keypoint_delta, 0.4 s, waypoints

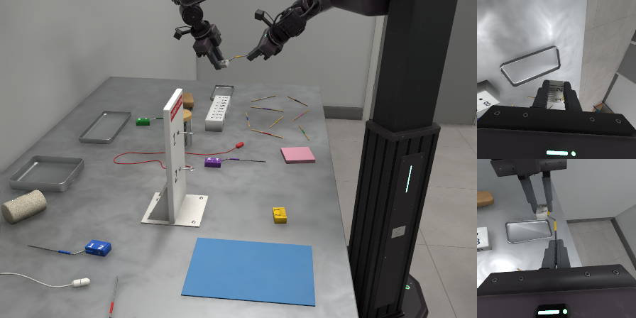R 51 422 1612, -57 63 53, 30 -44 85, 2. L -58 454 1634, 41 86 30, 30 -44 85, 24. Base. Camera 563, 1 45 89, 100 -2 0

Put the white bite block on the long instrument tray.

R500501499493508482505491516 L500500499492512478506491519 B500500500
